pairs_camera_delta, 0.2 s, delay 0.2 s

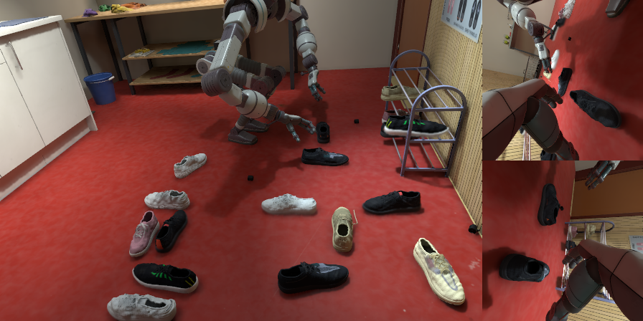R 373 -147 1963, 59 78 -21, 74 -42 52, 108, tips 22 -7 154, 30 122 155, 6 122 154. L 552 -453 2319, 61 78 17, 45 -51 74, 108, tips 21 6 153, 30 -122 155, 6 -122 155. Base. Camera 1109, -11 -85 -51

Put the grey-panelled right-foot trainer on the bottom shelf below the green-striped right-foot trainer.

R: position x=-27 y=-1 z=+25 rotation rx=-7.8 ry=-8.2 rz=-12.5 grip=-1 thumb thumb_x=+0 thumb_y=+1 thumb_z=+0 index index_x=+0 index_y=+0 index_z=+0 middle middle_x=+0 middle_y=+0 middle_z=+0 | L: position x=+0 y=+0 z=+0 thumb thumb_x=+0 thumb_y=-1 thumb_z=+0 index index_x=+0 index_y=+0 index_z=+0 middle middle_x=+0 middle_y=+0 middle_z=+0 | base forward=+0 left=+0 turn_left=+0.0
